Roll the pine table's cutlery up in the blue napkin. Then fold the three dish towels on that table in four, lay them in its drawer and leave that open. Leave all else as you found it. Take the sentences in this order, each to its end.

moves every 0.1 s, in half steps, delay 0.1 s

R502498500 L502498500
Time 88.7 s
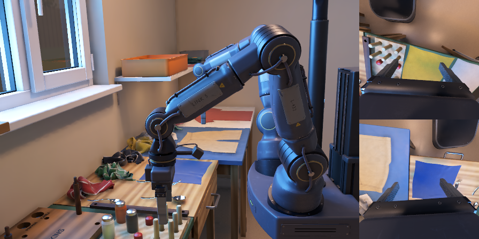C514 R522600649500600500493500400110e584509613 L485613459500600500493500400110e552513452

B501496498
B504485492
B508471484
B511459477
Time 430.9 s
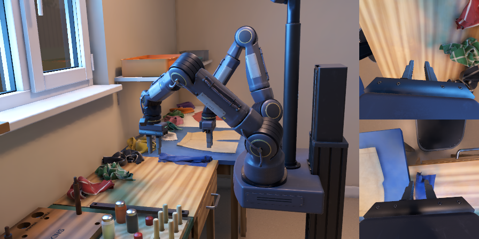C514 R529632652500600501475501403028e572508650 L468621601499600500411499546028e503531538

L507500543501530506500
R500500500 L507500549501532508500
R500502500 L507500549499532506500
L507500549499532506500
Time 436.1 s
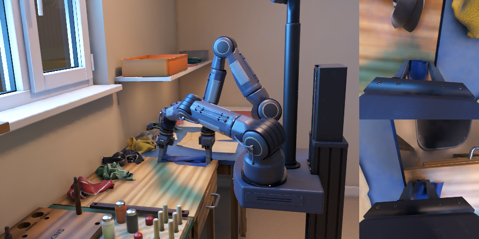C514 R528651653500600500475500403035e549517650 L470651666478597505525500597052e508572592

L500498498500500500497
R500500498
L502500498
R500500498500500500496 L502500498502500500494
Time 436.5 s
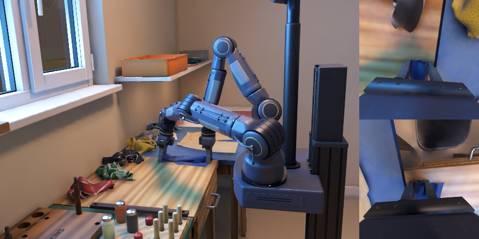C514 R528652653500600500475500403031e549517650 L470651666478597505525500597045e508573592

hold
L500502498
R502500500
L502500498
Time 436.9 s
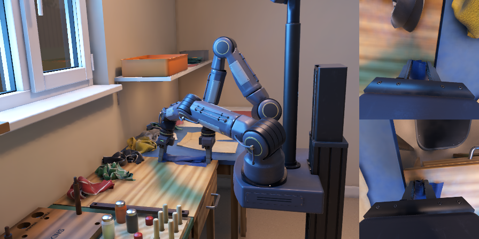C514 R528652653500600500475500403027e549517650 L470651666478597506525500597039e508572591

hold
hold
L500500498500500500497
L500500498500500500490
L502500498500500500490
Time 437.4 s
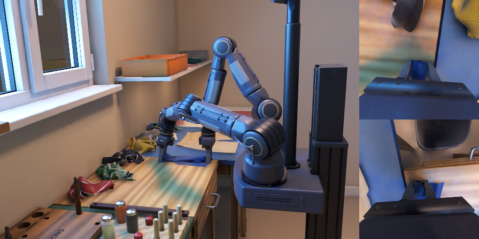C514 R528652653499600500475500403027e549517651 L470651666478597505525500597039e508573592

L502500498500500500490
L502500498500500500509
hold
hold
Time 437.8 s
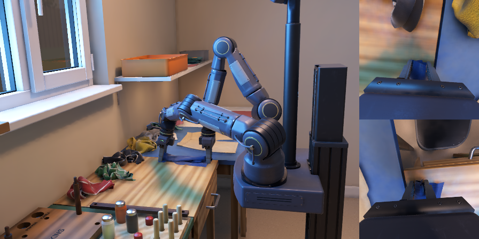C514 R528652653499600500475500403027e549517651 L470651666478597505525500597039e508573592

R500500498502500500494 L500500496502500500494
hold
hold
L500500498500500500497
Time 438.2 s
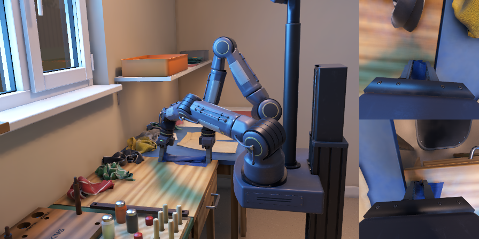C514 R528652653499600500475500403021e549517650 L470651666478597506525500597033e508572591

hold
hold
R502500498500500498497 L502498500500500500494
hold
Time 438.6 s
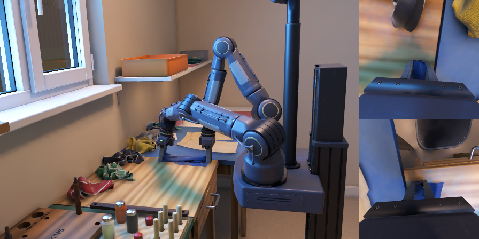C514 R528652653500600500476500403018e549517650 L470651666478597505525500597024e508573592

R502500498500500500500
L500500498
R502498498500500500497 L500500498502500500494
R500500498500500500497
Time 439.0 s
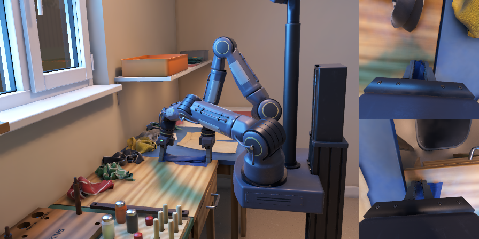C514 R528652653500600500475500403015e549517650 L470651666478597505525500597019e508573592

hold
hold
R500500498502500500496 L502500498500500500494
hold
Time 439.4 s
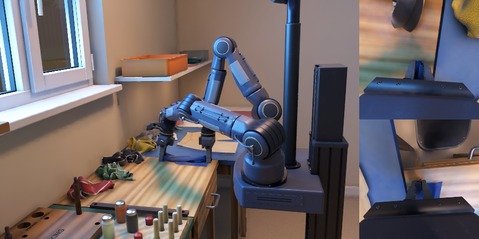C514 R528652653500600500475500403012e549517650 L470651666478597506525500597013e508572592

L500500498500500500497
hold
hold
hold
R502498498500500500497 L502498498500500500497
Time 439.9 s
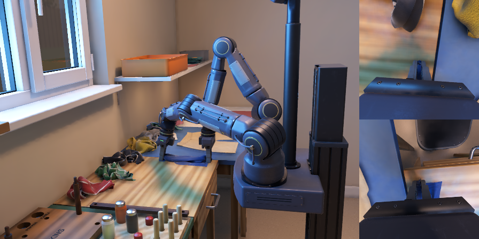C514 R528652653500600500476500403011e548517650 L470651666478598505525500597010e508573592

R502500498500500500497
R502500498500500500497 L500500498
R502498498500500500497
R500500500 L500500498502500500497
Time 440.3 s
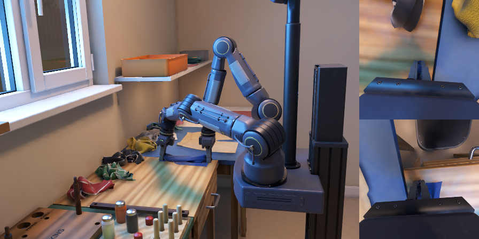C514 R528652653500600500476500403004e549517650 L470651666479598505525500597008e508573592

R500500500500500500497
hold
hold
R500500498502500500504
